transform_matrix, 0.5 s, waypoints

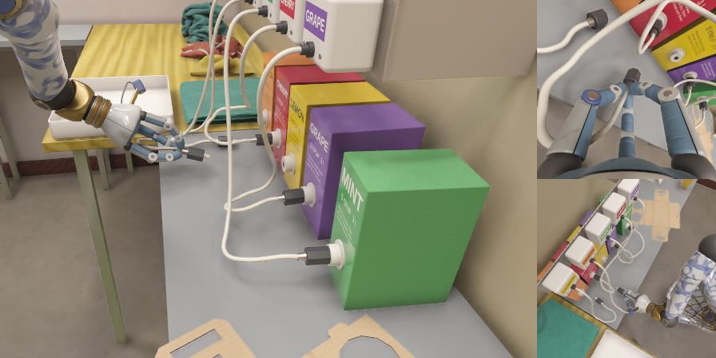R 466 442 56, 85 10 -52, 27 -93 26, 6, tips 0 -8 148, 11 6 144, -9 7 148. Camera 603 -339 474, 6 85 -53, 100 -5 4
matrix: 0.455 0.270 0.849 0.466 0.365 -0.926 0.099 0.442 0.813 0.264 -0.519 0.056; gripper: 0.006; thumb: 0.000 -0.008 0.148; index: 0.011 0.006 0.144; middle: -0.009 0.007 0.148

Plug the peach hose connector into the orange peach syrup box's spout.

matrix: 0.327 0.368 0.870 0.484 0.221 -0.925 0.308 0.538 0.919 0.092 -0.384 0.069; gripper: 0.000; thumb: 0.000 0.004 0.142; index: 0.007 0.004 0.142; middle: 0.006 -0.003 0.139
